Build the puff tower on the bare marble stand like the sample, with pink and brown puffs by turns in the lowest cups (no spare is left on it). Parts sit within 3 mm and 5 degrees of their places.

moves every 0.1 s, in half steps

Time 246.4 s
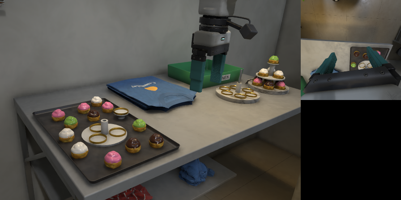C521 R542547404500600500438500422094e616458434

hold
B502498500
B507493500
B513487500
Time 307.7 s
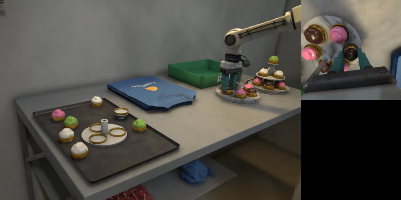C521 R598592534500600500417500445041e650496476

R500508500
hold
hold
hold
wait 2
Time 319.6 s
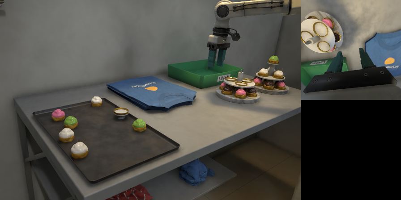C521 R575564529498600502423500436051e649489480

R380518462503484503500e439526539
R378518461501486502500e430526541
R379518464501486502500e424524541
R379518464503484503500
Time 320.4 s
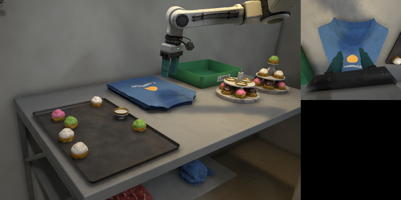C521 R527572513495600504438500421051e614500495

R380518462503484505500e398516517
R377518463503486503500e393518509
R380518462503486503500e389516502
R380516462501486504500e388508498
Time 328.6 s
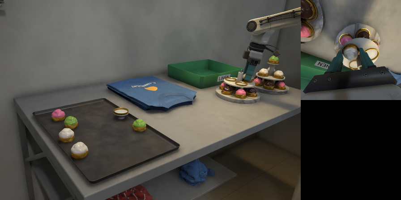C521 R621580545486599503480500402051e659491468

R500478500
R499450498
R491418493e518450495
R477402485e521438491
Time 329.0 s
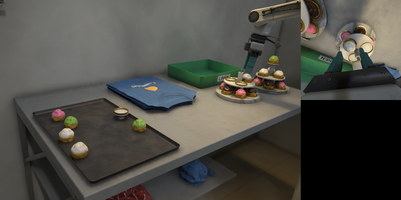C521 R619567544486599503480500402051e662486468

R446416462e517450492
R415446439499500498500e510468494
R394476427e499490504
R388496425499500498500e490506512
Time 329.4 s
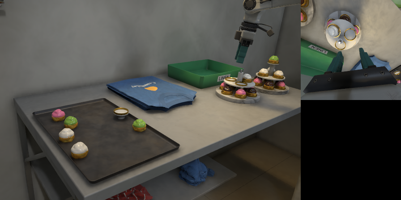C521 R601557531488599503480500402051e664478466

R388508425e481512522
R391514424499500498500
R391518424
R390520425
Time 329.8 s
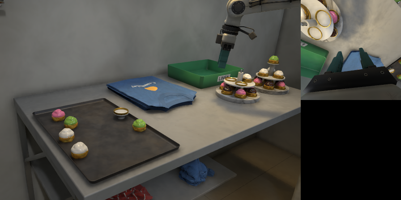C521 R578560514490599502480500402051e659482472

R390520425499500498500
R393518424
R391518424e428540550
R390518425501500498500
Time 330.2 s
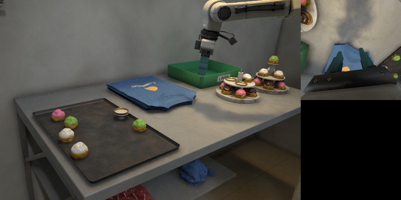C521 R558564500491600502480500402051e646491481

R390518425499500498500
R393518424
R393518424499500498500
R392518426
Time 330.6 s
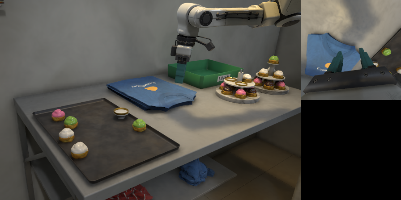C521 R532569482494600501480500402051e624502490

R390518425
R392518426501500498500e371536516
R391518424e365532506
R390518425499500498500e367532494
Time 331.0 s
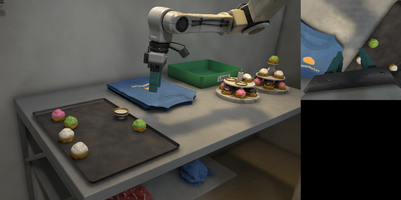C521 R512572467495600502480501402051e596510493

R393518424e369528484
R392518426
R391518424500498500500
R390518425501498498500e373512456
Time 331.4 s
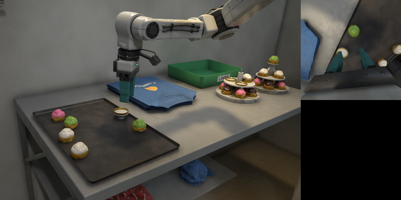C521 R486577449497600501480500402051e568516488

R390518425499500498500e375502450
R392516426e381500442
R390518425500500500500e386496433
R392518426500500500500e388490425
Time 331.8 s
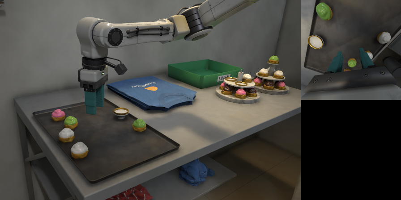C521 R463581432500600501480501402051e542516475

R399524432e399488422
R410528442498500499500
R440532462
R469532485
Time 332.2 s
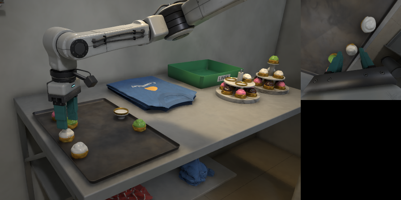C521 R448587421501600500480500402051e525514458

R490520499
hold
R499500502
hold
R499502502
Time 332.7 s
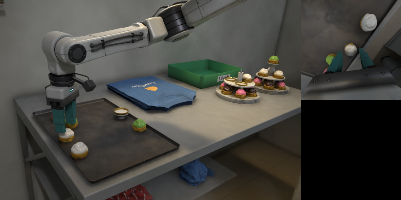C521 R447589421500600500480500402051e524515456

R499518502
R498536501500500500497
R498536499
R500524500
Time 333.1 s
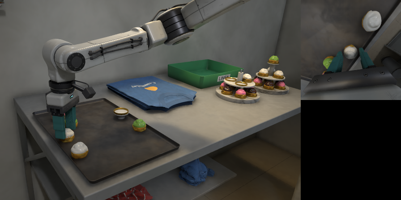C521 R447594421500600500480500402051e524517454

R500512500
R500506500500500500497
hold
R500498500500500500497
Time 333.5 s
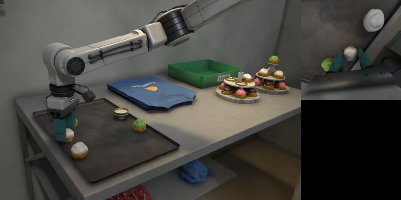C521 R447597421500600500480500402045e524518453

R500498500
R500498500500500500497
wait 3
R500500500500500500497
hold
hold
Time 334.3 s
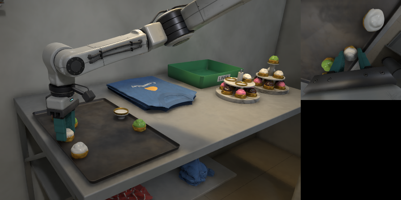C521 R447597422500600500480500402041e524518453

hold
R509478507e509490521
R522456517e520486541
R547446538e546492565
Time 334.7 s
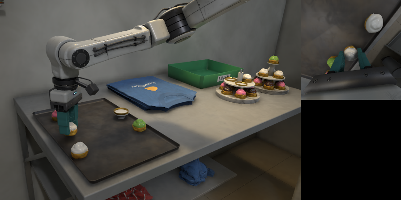C521 R450591424500600500480500402041e526516457

R574450556e571500580
R592460572500500500500e592504586
R601468578e602504581
R604478579e609502572
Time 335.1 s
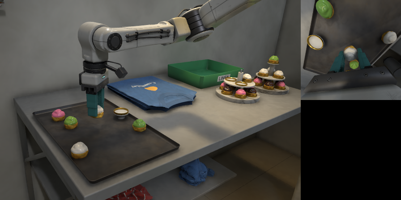C521 R469583439499600500480500402041e544517475

R606482582e611500562
R606484582e615496555
R606484582e617490548
R606484582e618484539
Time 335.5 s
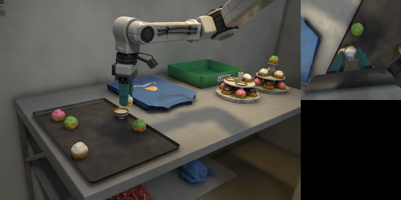C521 R488580454499600500480500402041e568516487

R606482582e619478534
R606484582e620476525
R606484582e618472517
R606482582e618466510
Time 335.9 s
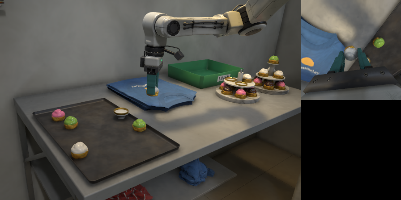C521 R513576474500600500480500402041e593511493

R604482581e613464503
R604484581e610462494
R604484579e605458488
R604482579
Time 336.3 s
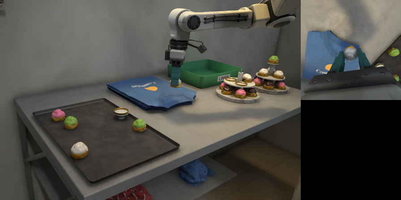C521 R535573492500600500480500402041e617503492

R604482581
R604482581
R604484581
R604482581e568458471
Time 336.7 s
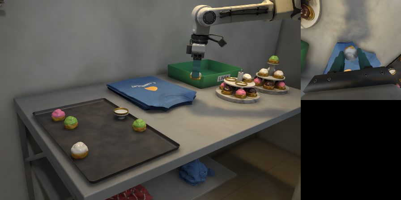C521 R557569509500600500480500402041e636495487

R604482581e560456473
R603482579e551462475
R603484579e544468475
R604482579e535470479
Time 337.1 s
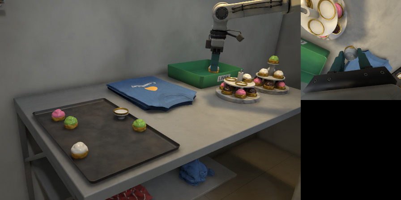C521 R576566524500600500480500402041e648487481

R604482581e528470483
R604486581
R599498576
R573530558
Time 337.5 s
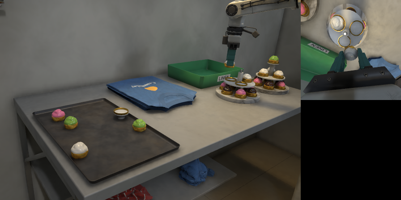C521 R600564543500600500480499402041e652483479

R544562535
R518566516e487532503
R505550504
R499526498
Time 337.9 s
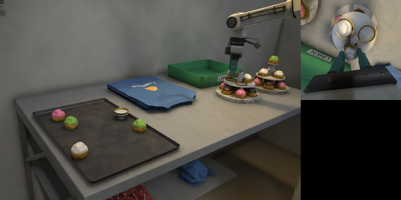C521 R603576546500600499480499402041e649489479

hold
hold
hold
R500500500
R500504500
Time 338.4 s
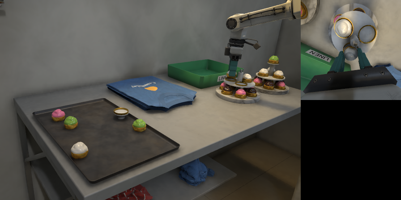C521 R603577546500600500480500402041e649490479

R500508500
R500510500
R500510500
R498510499
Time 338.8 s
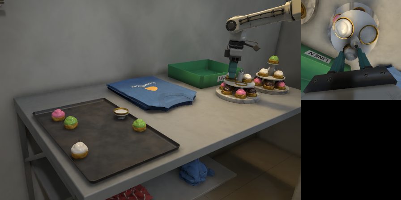C521 R603579547500600500480500402041e649491479

R498510499500500500510
R500508500
hold
hold
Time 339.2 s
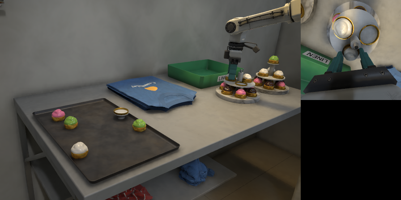C521 R603580547500600500480500402051e648492479

hold
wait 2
R501478498
R497454495
R481438480
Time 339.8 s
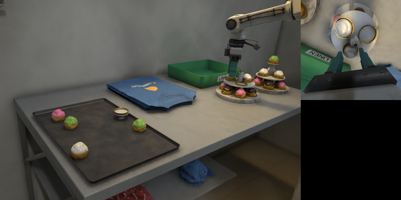C521 R603576546500600500480500402051e649490479

R458438459e519464493
R434460434e512478495
R416488416e502496499
R406506407
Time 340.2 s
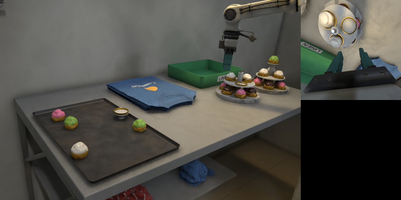C521 R590567533500600500480500402051e652485478

R406510407
R406512407
R406512407
R406512407e463532521
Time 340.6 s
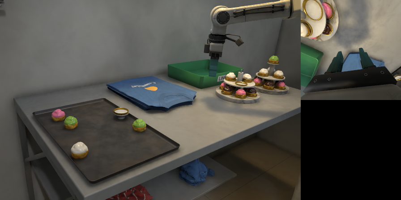C521 R571570513500600500480500402051e647492480

R406512407e451534526
R408510408e445538526
R406510407e437544526
R408512408e424546526
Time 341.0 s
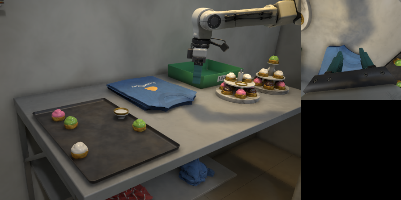C521 R551572493500600500480500402051e635500485

R408512408
R408510408
R406510407
R406512407
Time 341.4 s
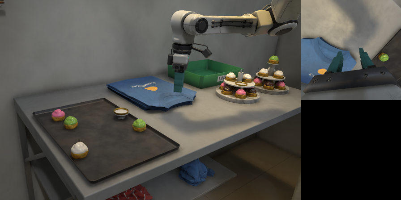C521 R531574473500600500480500402051e615511489

R406512407
R408512408
R408510408e379536487
R408510408
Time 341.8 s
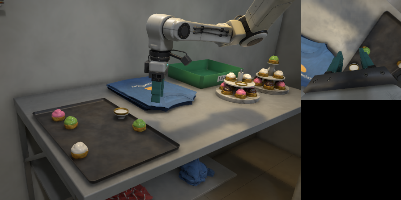C521 R512577453501600500480500402051e590520488

R406510407
R408512408
R408512408e382516454
R408510408e386508449
